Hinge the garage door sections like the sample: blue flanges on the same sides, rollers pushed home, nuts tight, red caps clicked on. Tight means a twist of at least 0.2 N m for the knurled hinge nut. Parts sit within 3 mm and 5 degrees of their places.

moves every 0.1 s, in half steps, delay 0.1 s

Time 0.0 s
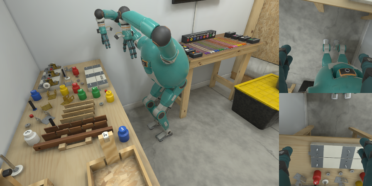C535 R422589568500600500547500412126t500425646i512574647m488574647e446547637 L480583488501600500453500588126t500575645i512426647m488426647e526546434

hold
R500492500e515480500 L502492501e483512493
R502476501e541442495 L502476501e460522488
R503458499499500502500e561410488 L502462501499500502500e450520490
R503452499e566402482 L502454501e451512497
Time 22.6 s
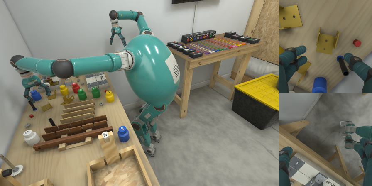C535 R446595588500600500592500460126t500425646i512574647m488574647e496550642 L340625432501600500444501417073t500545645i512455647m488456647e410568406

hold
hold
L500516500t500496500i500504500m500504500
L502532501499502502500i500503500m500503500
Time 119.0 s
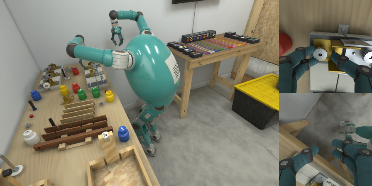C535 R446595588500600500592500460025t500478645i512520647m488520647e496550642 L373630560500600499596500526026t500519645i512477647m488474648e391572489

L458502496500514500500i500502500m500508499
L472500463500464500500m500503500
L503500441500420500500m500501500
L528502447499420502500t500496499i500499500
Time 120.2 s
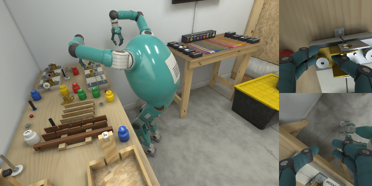C535 R446595589500600500592500460025t500478645i512520647m488520647e496550642 L369630562501600500599499512023t500521645i512482646m488480647e392573491

L500500442500424500500i500499500m500501500
L527502446497420501500t500496499e485482437
L542502476497446501500t500491498
L538500513500490500500t500490498
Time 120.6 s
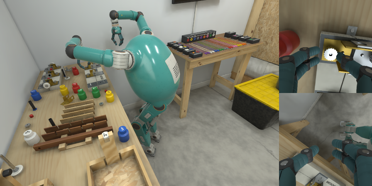C535 R446595588500600500592500460025t500478645i512520647m488520647e496550642 L373630554500600500582500557025t500523646i512481646m488481647e389570481

L518500535500538500500t500496499
L497500544500566500500t500500501i500502500
L486500544501576498500t500502501i500508499
L473500530503556499500i500509498
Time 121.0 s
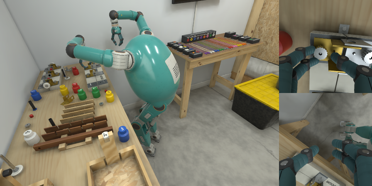C535 R446595588500600500592500460025t500478645i512520647m488520647e496550642 L373630561501600499598500522026t500520646i512478647m488474648e391572489

L460502503500522500500t500501500i500503499m500507498
L469500470500474500500
L498500443500428500500i500499501m500501500
L524502443498420499500t500497499
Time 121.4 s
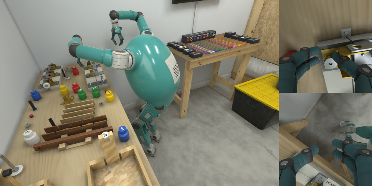C535 R446595589500600500592500460025t500478645i512520647m488520647e496550642 L369630558501600500594499535029t500528647i512481646m488481646e390572486

L540502471497442501500t500492498
L539500499500468500500t500490498
L523500507500488500500t500496499
L507500503t500499500
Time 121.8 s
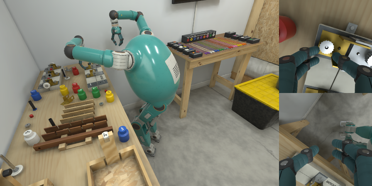C535 R446595588500600500592500460025t500478645i512520647m488520647e496550642 L375630554501600500580500560022t500520645i512480647m488481647e389571481

Lt500501500i500502499
hold
L499500513500516500500t500501500
L499500530500546500500t500501500i500503498
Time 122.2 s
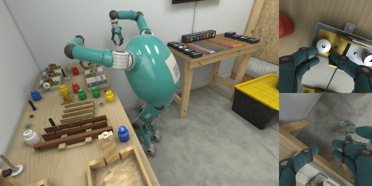C535 R446595588500600500592500460025t500478645i512520647m488520647e496550642 L375630555501600499582500557024t500520645i512477647m488481647e389571482

L493500543500568500500i500505498
L485500546501576498500i500510497
L474500531503558499500i500511497m500503499
L461502506i500504500m500508498
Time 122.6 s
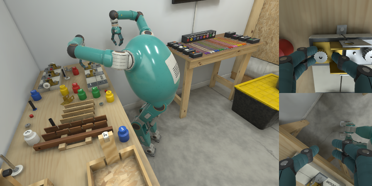C535 R446595588500600500592500460025t500478645i512520647m488520647e496550642 L372630562501600499598499518026t500520645i512481646m488475648e392573490

L465502470500480500500i500499501
L492500445500432500500m500501499e484486439
L522502442499416502500
L539502468497438501500t500492498m500499500
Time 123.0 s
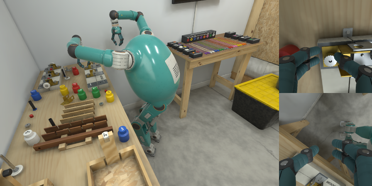C535 R446595589500600500592500460025t500478645i512520647m488520647e496550642 L370630556501600500591499541030t500528647i512482646m488481646e389571482

L539502505498480499500t500491498
L523500533500530500500t500496499
L501500544500562500500t500499500
L488500545501574498500t500501500
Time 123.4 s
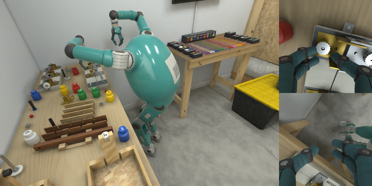C535 R446595588500600500592500460025t500478645i512520647m488520647e496550642 L374630558500600499593500538027t500519645i512473648m488478647e390571485

L476500533503562499500i500510498m500502500
L462502508i500504499m500508499
L464502477500484500500i500501500
L490500446500436500500m500502499
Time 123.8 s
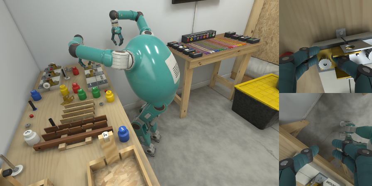C535 R446595589500600500592500460025t500478645i512520647m488520647e496550642 L369630561501600500599499513023t500521645i512482646m488480647e391573489

L518500440497418501500t500498500
L539502464497436501500t500493499m500499500
L540500502500474500500t500490498
L524500531500524500500t500495499
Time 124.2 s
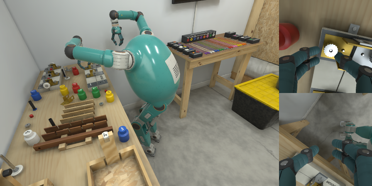C535 R446595588500600500592500460025t500478645i512520647m488520647e496550642 L375630554501600500582499557023t500521646i512481647m488481646e389571481

L501500544500560500500t500499500
L489500547501574498500t500501500
L477500534501564498500i500509498m500501500
L462500513m500507499
